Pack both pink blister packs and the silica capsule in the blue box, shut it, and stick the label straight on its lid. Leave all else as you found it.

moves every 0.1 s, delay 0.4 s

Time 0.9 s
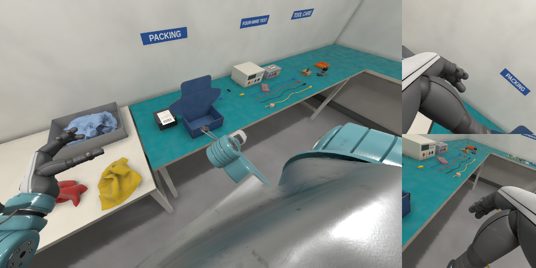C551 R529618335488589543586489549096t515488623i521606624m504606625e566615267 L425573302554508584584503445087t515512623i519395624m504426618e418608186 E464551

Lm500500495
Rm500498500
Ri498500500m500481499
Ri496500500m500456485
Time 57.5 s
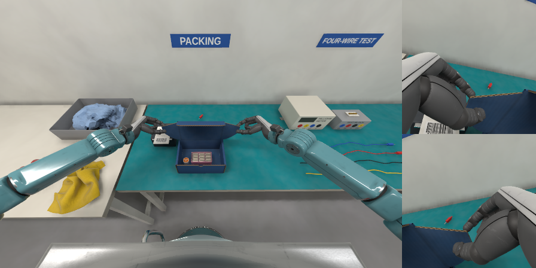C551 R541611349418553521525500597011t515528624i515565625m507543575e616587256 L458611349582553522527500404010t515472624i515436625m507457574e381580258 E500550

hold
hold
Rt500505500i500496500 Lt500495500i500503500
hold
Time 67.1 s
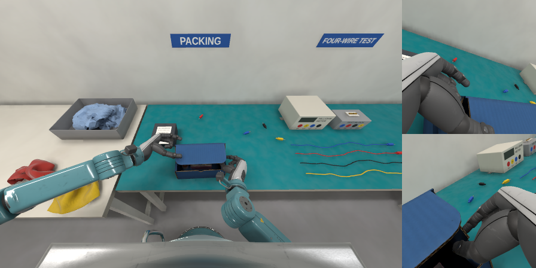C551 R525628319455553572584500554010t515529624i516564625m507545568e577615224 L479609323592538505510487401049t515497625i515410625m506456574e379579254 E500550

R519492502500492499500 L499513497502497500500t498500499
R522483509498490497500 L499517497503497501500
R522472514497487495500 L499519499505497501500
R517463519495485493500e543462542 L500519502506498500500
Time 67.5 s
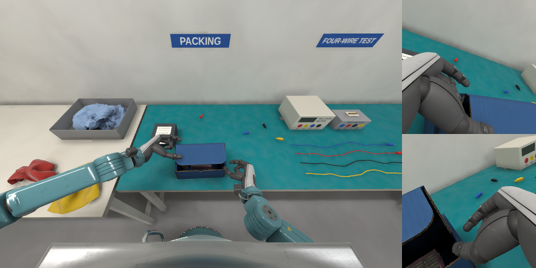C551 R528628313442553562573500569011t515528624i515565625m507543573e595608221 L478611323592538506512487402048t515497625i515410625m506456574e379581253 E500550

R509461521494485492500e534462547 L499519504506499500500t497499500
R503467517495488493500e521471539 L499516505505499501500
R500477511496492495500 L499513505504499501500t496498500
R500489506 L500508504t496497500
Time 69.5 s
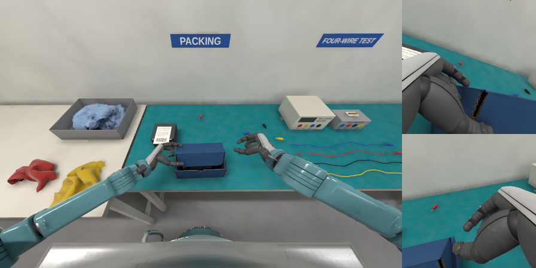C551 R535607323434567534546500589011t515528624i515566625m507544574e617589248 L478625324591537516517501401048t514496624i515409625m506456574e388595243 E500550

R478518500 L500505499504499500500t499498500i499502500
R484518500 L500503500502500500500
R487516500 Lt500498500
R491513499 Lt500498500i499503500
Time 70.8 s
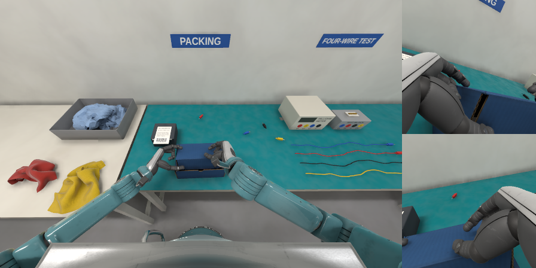C551 R508619323434567534546500589009t517531624i515566625m507544574e591607253 L478629323591535522516517403050t515498624i515411625m506456574e395602234 E500550

R500504499t495494501 L500493494t502499500
R501506497 L498493494
R501510496e505499496 L490489493t499501500
R500513495t497496500 L481485491t497502500
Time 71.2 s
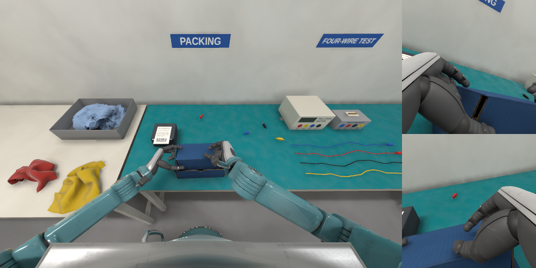C551 R508619324434567534546500589009t516530624i515566625m507544574e591607253 L478628323591535521516517403052t516499625i515409626m506456574e395602234 E500550

R500517494 L472484492501499502500
R500519494t498497500 L467484495503498505500
R501519495t499497500 L470488500506496510500
R501518496t499498500 L476495506509493515500
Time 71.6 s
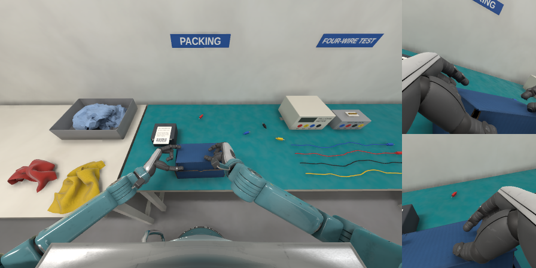C551 R508621323434567534546500589012t514527625i515566625m507544574e592607252 L476625320591535522517517403052t518499625i515406625m506456574e392600231 E500550

R501514498 L484501510512492519500
R500511498t499499500 L490504512514491522500e511512493
R500507499t499500500 L492506514514490523500e516516495
R500505500t499500500 L493506514514490523500e521518494
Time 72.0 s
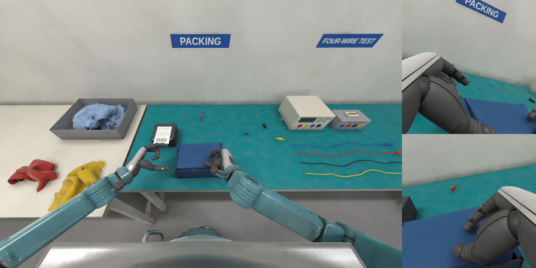C551 R508627321434567534546500589013t513526625i515566625m507544574e592608248 L465619318589539525518521404054t516500625i515406625m506456574e384592226 E500550

Rt500501500 L494507514514490523500e526520492
Rt501509498i501493498m500500499 L494508514514490524500e530522492
R500500501t501515496i501487496m500500497 L494509514514490524500e535523491
R501496501t501519495i502484495 L494508514514490523500e540523490
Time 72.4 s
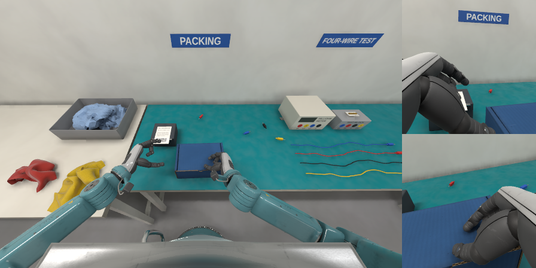C551 R508633320434567534546500589013t515526624i515566625m507544574e592609246 L457620324567558546519546413054t515500625i515406625m506456574e388595223 E500550

R506489503500499500500t500513496m500500497 L494508513514490521500e545522489
R514485506500498499500t499489503i498511504m499500502 L495507511512491519500e548519490
R525482511500497498500 L496506508509494515500
R534482516500496498500e534475512 L498504506506496510500
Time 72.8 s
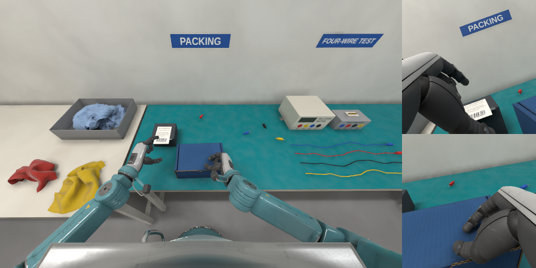C551 R508633320434567534546500589004t516533623i516560623m507544573e592609246 L453624330537565567511568427054t515500625i515406625m506456574e401605219 E500550

R538484517501496497500m500500502e538470511 L499502503503498505500e512503500
R538487517501496497500 L500500501501499502500
R530491513500497498500
R520494509500498499500
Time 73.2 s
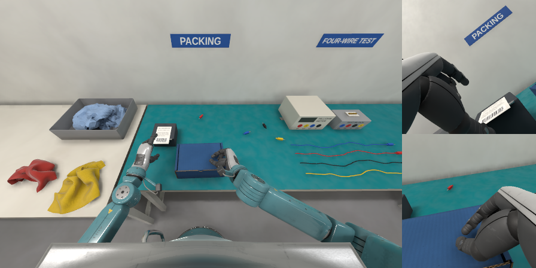C551 R512629321434568532544500590000t516537622i516558624m506544572e598605249 L450626335512560579500580440054t515500625i515406625m506456574e419612216 E500550

R510497505
hold
hold
hold
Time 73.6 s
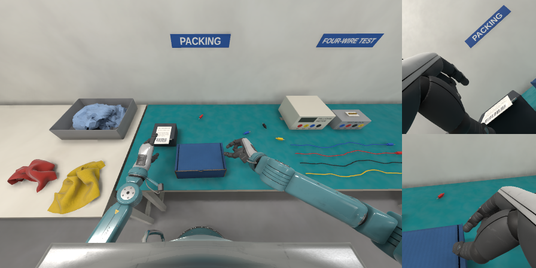C551 R528623328435570529539497592011t515528624i515565626m506544575e612593252 L449627336506557582496582443054t515500625i515406625m506456574e422613215 E500550

L500505502t500497500i501505500
L500511504t500491500i501510500
L500516507t500490500i501511500
L500518509t500490500i500512500
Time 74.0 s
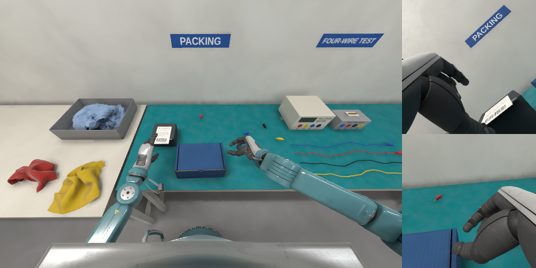C551 R532621330435570529537497593011t515528624i515565626m506544575e614591252 L449627336506557582496582443054t515500625i515406625m506456574e422613215 E500550

L500518512t500491500i500512500
L501514515t500491500i500512500
L501508516t500491500i500512500
L502503515t500492500i500505500
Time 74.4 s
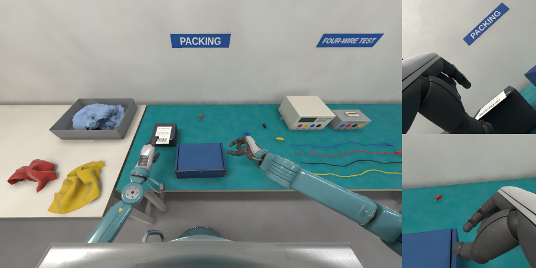C551 R532622330435570529538497593011t515528624i515565626m506544575e614591252 L449631338506557582496582443043t516493625i515414625m506456574e419613219 E500550

L502501512t500490500i500505500
L501500508t500498499i500504499
Lt500493498i501512498m500500498
L499500501t500497500i500501500m500500501
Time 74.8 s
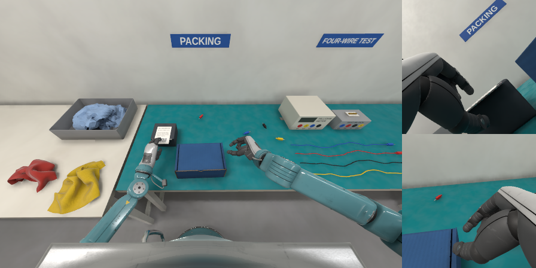C551 R532622330435570529538497593011t515528624i515565626m506544575e614591252 L450637345506557582496582443023t515482625i515430626m506456574e417613227 E500550

Lt500492499i500504499m500500499
Lt500501501i499495501m500500501
Lt499500500
Rt500501500i500499500 Lt500497501i500502501m500500501
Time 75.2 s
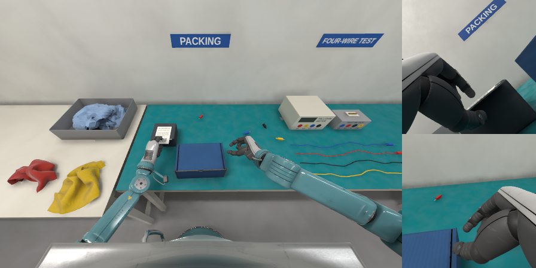C551 R532622330435570529538497593011t515528624i515565626m506544575e614591252 L450637348506557582496582443012t516475624i516438625m506456573e418614230 E500550

Lt500495500
Lt500495500i500505500
Lt499494500i500506500
Li500506500
Lt500495500i501506500
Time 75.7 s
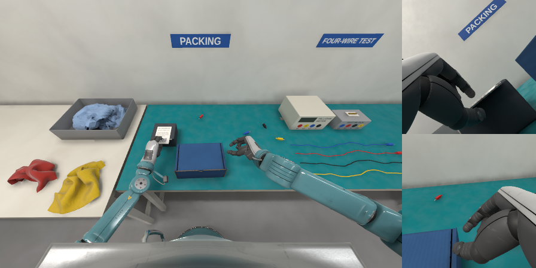C551 R532622330435570529538497593011t515528624i515564626m506544575e614591252 L450637348506557582496582443009t515471625i515436626m506456574e418614230 E500550

Lt500495500i501506500
Lt501495500i501506500
L500499500t500494499i500501499
L500498501t501496499i501505499
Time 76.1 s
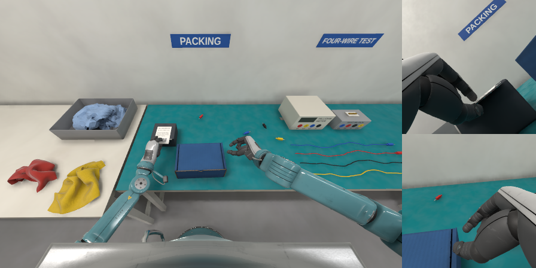C551 R532622330435570529538497593010t515529624i515564626m506544575e614591252 L450637348506557582496582443000t515465625i516443626m506456574e418614230 E500550

R500500499 L501495502t500493497i501509497m500500499
L501491503t501491497i502514496m500500497
R500501499500501500500 L501486504t501490496i502514495e515504495
L500481504i502510496m500500497e521505493
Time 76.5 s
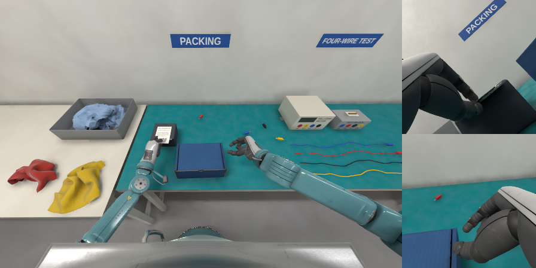C551 R532622330435570529538497593010t515529624i515564626m506544575e614591252 L450637347506557582496582443000t515462625i516445626m506456574e418614230 E500550

L500476504t501489496m500500497e515503496
R500499500 L500471504m500500497e493498504
L499469504t501491497m500500497e472493511
L501466502500502500500m500500497e460488516
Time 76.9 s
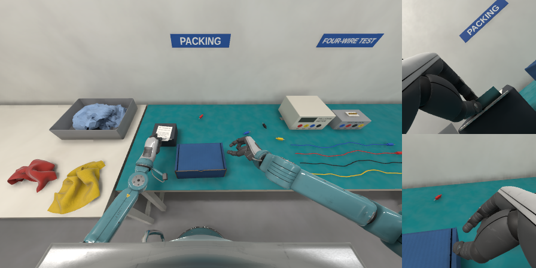C551 R532622329435570529538497592010t515529624i515564626m506544575e614591252 L450632349506557582496582443000t515460624i517450625m506456572e421614229 E500550

L504463500500504500500
L509466496499509500500m500500497
L514475492499514500500
L519485489499520499500m500500497
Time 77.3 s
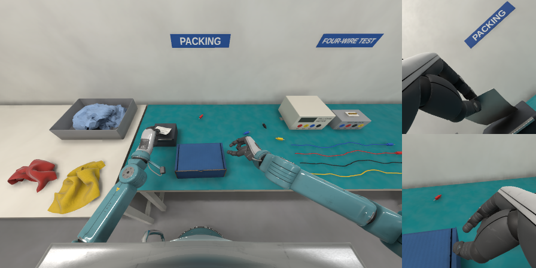C551 R532622329435570529538497592010t515529624i515564626m506544575e614591252 L450620350506557582496582443000t515459624i517449625m506456568e420614230 E500550

L524494487499524499500
L527499487499527499500
L528501487499528498500m500499499
L528501486498528498500
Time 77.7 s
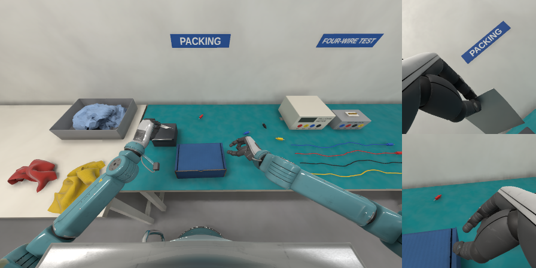C551 R532622330435570529538497592010t515529624i515564626m506544575e614591252 L455607348519558579487582444000t515459624i517449625m506456565e403607237 E500550

L528501486498528499500
L529501487499529499500
L529501488499529499500
L529501488498528499500e507492533
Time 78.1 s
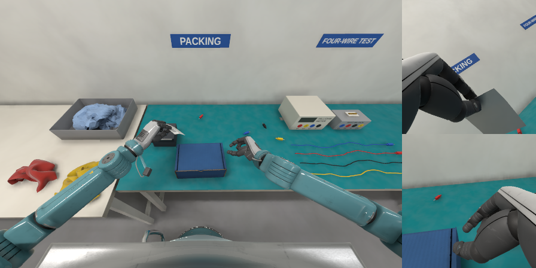C551 R532622330435570529538497592010t515529624i515564626m506544575e614591252 L468606342548558565468581451000t515459624i517449625m506456563e392598242 E500550

L529501488498528499500
L528501488499526499500
L525500490499523499500
L519500492499518500500
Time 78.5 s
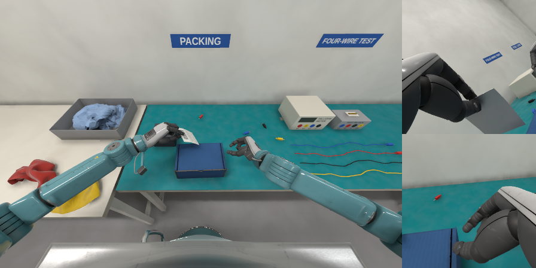C551 R532622330435570529538497592010t515529624i515564626m506544575e614591252 L481607335571558539452581467000t515459624i517449625m506455563e389592255 E500550

L513500495499512500500
L507500497500506500500t502491497
L502500499500502500500
hold
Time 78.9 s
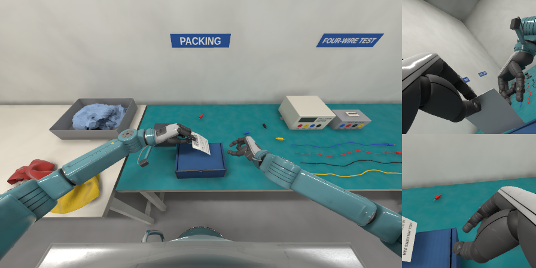C551 R532621329435570529538497592010t515529624i515564626m506544575e614591252 L493607330581558510444582485000t515459624i517449625m506455563e395590268 E500550

L500500500
hold
hold
L501504500498500500500
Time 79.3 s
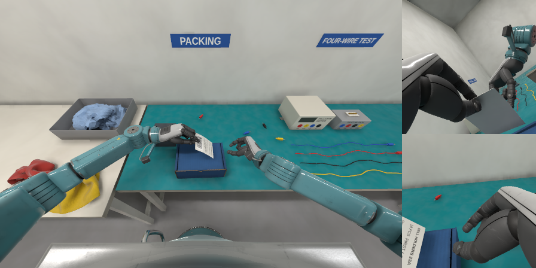C551 R532621329435570529538497592010t515529624i515564626m506544575e614591252 L495607328582558504443581489000t515459624i517449625m506455563e399590272 E500550

L501508501495499500500
L501513501493499499500
L501516501493499499500
L498519501495499500500
R499501500 L495519500
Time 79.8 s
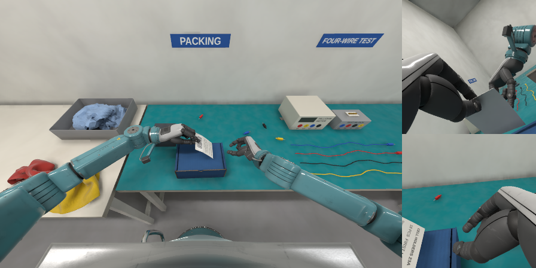C551 R532621329435570529538497592010t515529624i515564626m506544575e614591252 L495607328582558504443581489000t515459624i517449625m506455563e399590272 E500550

R493502500 L492519500
R485504499 L490519500
R474507499 L489519499
R465511499e471521510 L489518499
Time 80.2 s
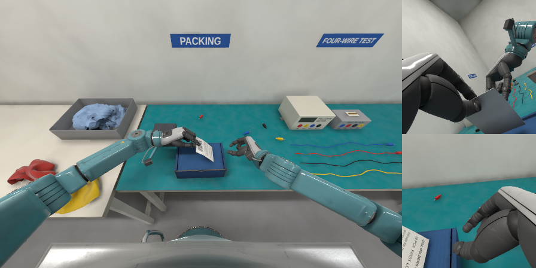C551 R532621329435570529538497592010t515529624i515564626m506544575e614591252 L496613328582557499444581480000t515459624i517449625m506455563e401592272 E500550

R461513499 L491517500
R462514499 L492516500
R471515499 L495512500
R481515499 L497508500
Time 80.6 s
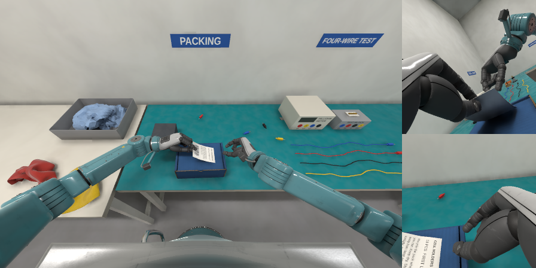C551 R525623329435570529538497592010t515529624i515564626m506544575e609596253 L491622328582557499444580479000t515459624i517449625m506455563e402594270 E500550

R491513499
R497511499
R500508500
R501508500
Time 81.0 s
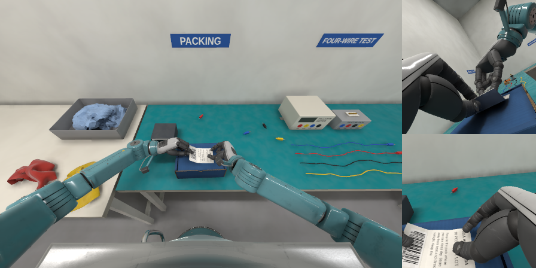C551 R510629329435570529538497592010t515529624i515564626m506544575e595604255 L488629328582557499444580479000t515459624i517449625m506455563e404596269 E500550

Ri499501500 L499501501499500500500t503492497
Rt498500500
R500508500498500499500t497500500
Ri499502500
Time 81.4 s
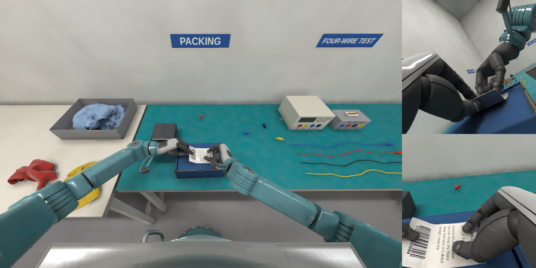C551 R508633329435570530538496592009t516529624i516563626m506544575e593606255 L488629328582557499444580479000t515459624i517449625m506455563e404596269 E500550

hold
Rt496501500 Lt501496499i500505498
Lt499500500i500499500
Lt500501500
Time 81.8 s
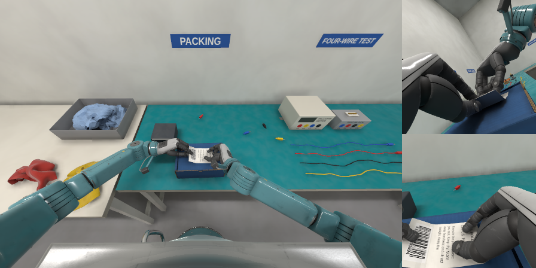C551 R508633329435570530538496592009t517529624i516563625m506544575e593606255 L488630328582557499444580479000t515460624i517449625m506455563e405596270 E500550

Rt495500500 Lt500502500i500498500
Ri498502501 Lt501503500i500498500
Lt501503500i500497500
Lt501508500i499492500m500501504
Rt495500499 Lt501509500
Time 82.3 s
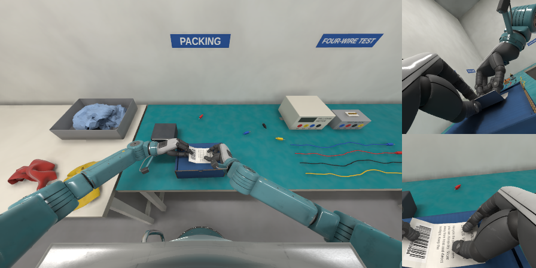C551 R508633329435570529538497593009t517530625i516564625m506544575e593606255 L488630328582557499444580479000t515460624i517448625m506455563e404596270 E500550

Lt501509500m500501508
Rt494500499 Lt501507501i499497500m500500505
Lm500500504
R502509499i498504500 L497500500t501503501m500500502
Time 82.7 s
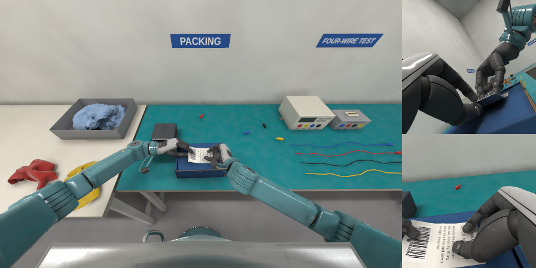C551 R508632329435570529538497592009t516529625i515563625m506544575e593606255 L488630328582557499444580479001t514466624i517443625m506456565e404596270 E500550

L495501500t502502501m500500502
R503510500 L495501500m500500502
R504510500t494500500 L495501501m500500502
Rt498502500i500498500m500500499 L498501501t500501500m500500502
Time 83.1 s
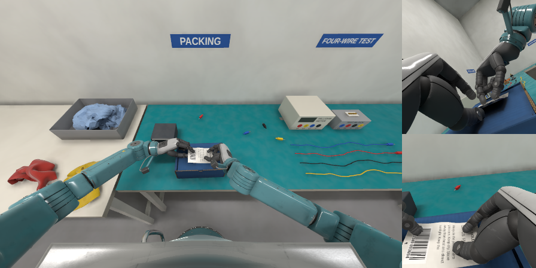C551 R508632329435570530538496592009t516529624i515563625m506544575e593606255 L488629328582557499444580479009t514471624i516439625m506456570e405596270 E500550

Rt499508498i501492498m500500497 L498501501
Rt500513496i502487496
Ri501489497m500500497 L498500501
Rt498505499i500496499m500500497 L497500500t499500500
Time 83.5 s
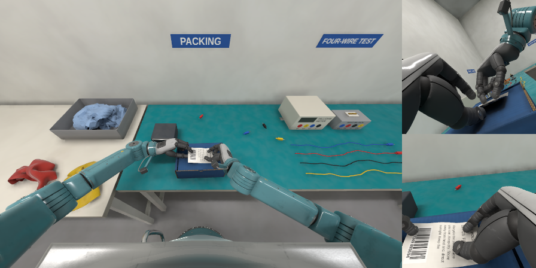C551 R508633329434569529538497593009t516530624i515564625m506544575e593606255 L486629328582557499444580479009t517471624i516438625m507457573e404596269 E500550

Rm500500497 L496500500t498500501
Rt499495502i499501501m500500497 L495500500
Rt499493502i499503501m500500497 L493499500t499499500
Rt498493502i499504501m500500497 L492499500
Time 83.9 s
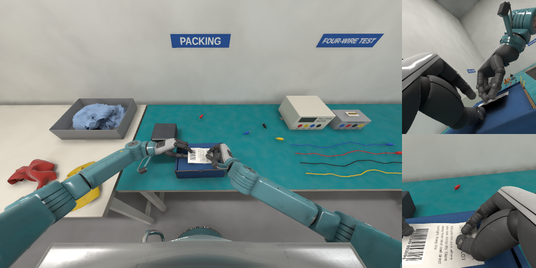C551 R508633329435570530538496592000t517540621i517557623m506544571e593606254 L485630328582557499444580479008t517471624i516438625m507457574e404596269 E500550

Rt498493502m500500499 L493499500t500499499
Ri499505501m500500501 L494500500t500498500
Rt498493502m500500502
Rm500499503 L499500501
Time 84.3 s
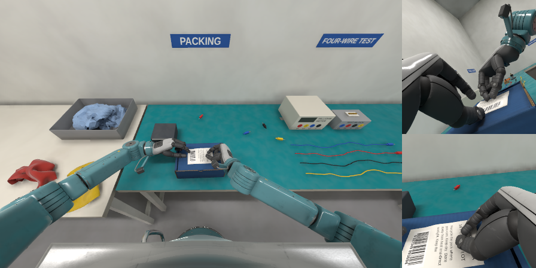C551 R508633329435570530538496592000t517539622i517557624m506544568e593606254 L483629328582557499444580479008t515470625i516438625m507457574e402595268 E500550

hold
Rm500500503 L500500501
Rt497494501i498505501
Ri498505502
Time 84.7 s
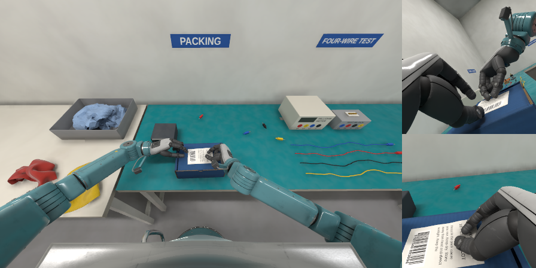C551 R508633329435570529538496592000t518536623i517558624m506544568e593606254 L481629328582557499444580479006t515469624i516438625m507457574e401595268 E500550

Rm500500501
Rt497496501i499504502
hold
hold
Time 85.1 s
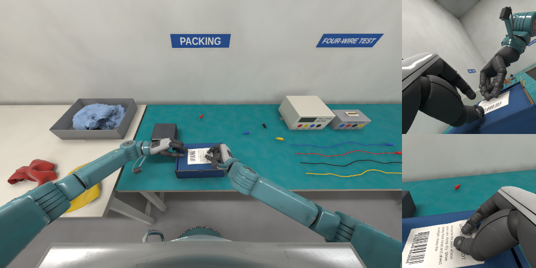C551 R508633329435570529538497592001t518535623i517559623m506544571e593606254 L481629328582557499444580479005t515468625i516438625m507457574e401595268 E500550

Rt497497501 L503499501502501503500
Ri498505501 L506497501505502507500
L512494501508504511500
L519493501509505513500
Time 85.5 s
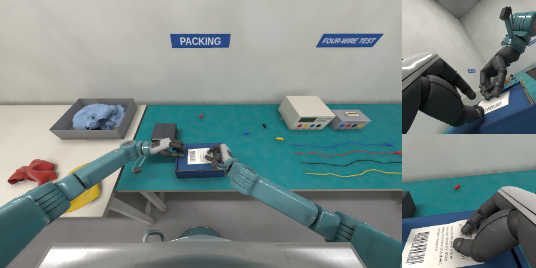C551 R508633329435570529538496592003t518533623i517558624m506544572e593606254 L481629328582557499444580479005t515468625i516438625m507457574e401595268 E500550

Ri499505501m500500501 L527496501508504512500
L533500501506503509500
L531505501504502505500
L524509501
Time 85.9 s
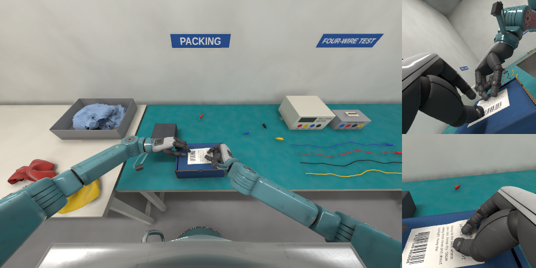C551 R508633329434570529538497593003t518533624i516559624m506544572e593606254 L484628328575566501434574488005t515468625i516438625m507457574e400592270 E500550

L510511501
Rt497496501 L497509501
L487506500
L482505500
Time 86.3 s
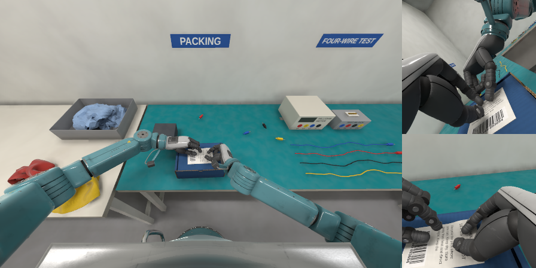C551 R508633329434570529538497593003t518534623i517559624m506544573e593606254 L496629329567574503426567496005t515468625i516438625m507457574e403590276 E500550

L480503500t499506501
L481503500t499508501
L486502500t499509502
L490502500t499510502
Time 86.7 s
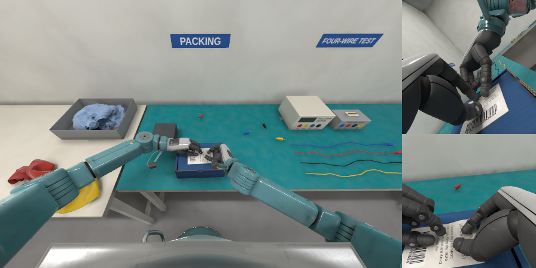C551 R508633329434570529538497593003t518534623i517559624m506544573e593606255 L496631329567574504426567496000t516463623i516438625m507457574e405591276 E500550

Lt499511502
Lt499511502
Lt499512503
L498503500t499512503
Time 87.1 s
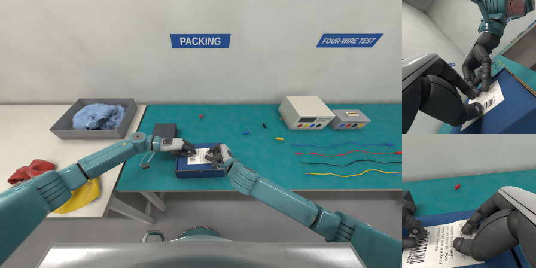C551 R508633329434570529538497593003t518534623i517559624m506544573e593606255 L489631329567574504426567496000t516463623i516438625m507457574e401590274 E500550

Lt499513503
R502506500
R502504500 Lt499514503
R502501502
R503497505 Lt498515503
R504496508e503495508
R503498509 Lt498516502
